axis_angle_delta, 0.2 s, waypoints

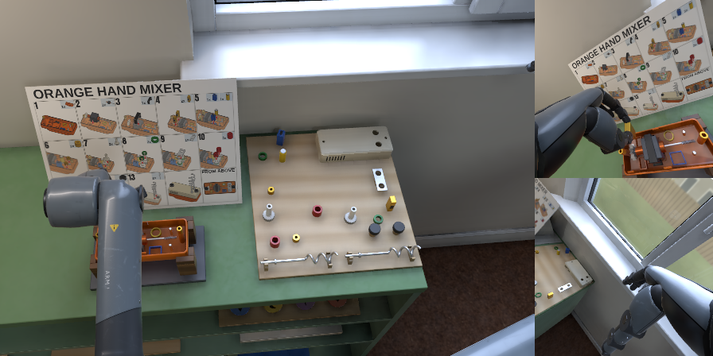R 421 -331 405, 0 0 -100, 100 0 0, 96, tips 17 -13 122, 29 106 123, 6 107 125, -18 107 121. L 620 439 183, -7 -8 -99, -100 3 7, 4, tips 16 -33 123, 25 -61 124, 6 -45 63, -14 -42 56. Camera 104 381 1011, 48 -24 -84, -41 -91 4

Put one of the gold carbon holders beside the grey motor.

right position: 0.0 -0.1 0.0; rotation: -0.42 -0.02 0.91 0.3; thumb: 0.0 0.0 0.0; index: 0.0 0.0 0.0
left position: 0.4 0.9 -2.5; rotation: 0.92 -0.37 0.11 0.4; gripper: 0.0; thumb: 0.1 -0.9 -0.2; index: -0.1 0.9 -0.3; middle: 0.0 0.0 0.0; ring: 0.0 0.1 0.1
